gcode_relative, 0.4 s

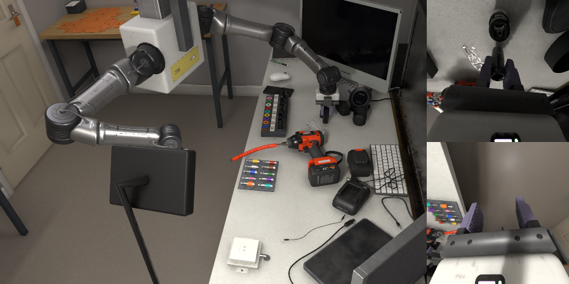R 310 -441 169, 0 0 -100, -84 -55 0, 64. L 620 245 72, 0 0 -100, 95 32 0, 24. Base. Camera 993 -1182 1091, -45 64 -62, 86 49 -12

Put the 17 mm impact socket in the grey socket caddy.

T2 G91 G1 X-55.5 Y-20.7 Z18.3 A0.0 B0.0 C0.0 S9.7
